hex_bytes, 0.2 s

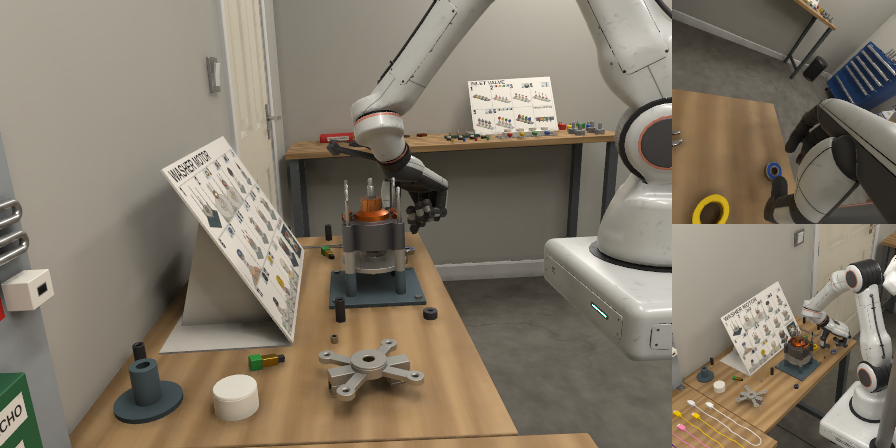R 132 332 1060, 0 100 0, 61 0 79, 25, tips 24 34 154, 24 99 156, 9 62 105, -14 57 93, -30 56 85. Base. Camera 1165, -2 27 96, 100 6 0

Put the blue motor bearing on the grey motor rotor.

7FA7FA8A5800800800D0D800800800800800800800800800800800800800800800800800800
